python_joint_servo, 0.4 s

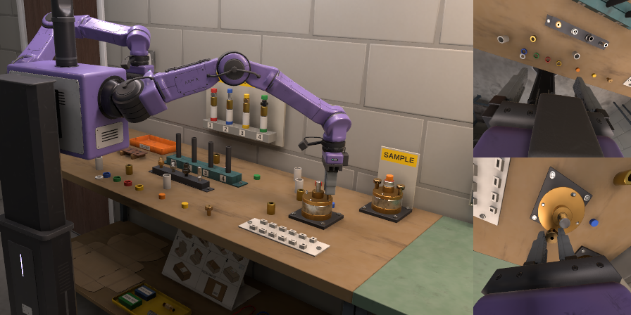R joints 127 47 -32 57 22 -68 23, 404 -715 110, 0 0 -100, 87 49 0, 24. L joints 129 21 78 110 95 98 -127, 358 -4 307, 0 0 -100, 0 -100 0, 94. Torso joints 780. Base. Camera -957 -1215 646, 81 50 -30, 53 -85 2
right.servo_j([2.224, 0.812, -0.560, 0.988, 0.384, -1.191, 0.404])
right.gripper.move(0.024)
left.servo_j([2.247, 0.369, 1.369, 1.924, 1.660, 1.717, -2.222])
left.gripper.move(0.094)
torso.move(0.780)
base.move(0.000, 0.000, 0.000)

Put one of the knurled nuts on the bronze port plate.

right.servo_j([2.128, 0.721, -0.687, 0.985, 0.651, -1.213, 1.407])
right.gripper.move(0.001)
left.servo_j([2.247, 0.368, 1.368, 1.923, 1.660, 1.717, -2.223])
